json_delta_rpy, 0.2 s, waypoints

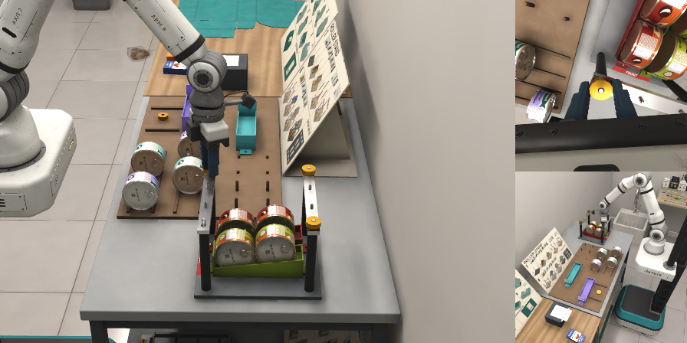R 518 -79 189, 0 0 -100, 42 -91 0, 29. Base. Camera 616 -1439 1044, 0 84 -54, 100 0 1

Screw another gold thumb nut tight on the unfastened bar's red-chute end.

{"arm": {"position": {"x": -0.1, "y": 0.0, "z": -0.8}, "rotation": {"roll": 0.0, "pitch": 0.0, "yaw": -14.5}, "grip": 0.36}, "base": {"forward": -0.2, "left": 0.0, "turn_left": 0.0}}
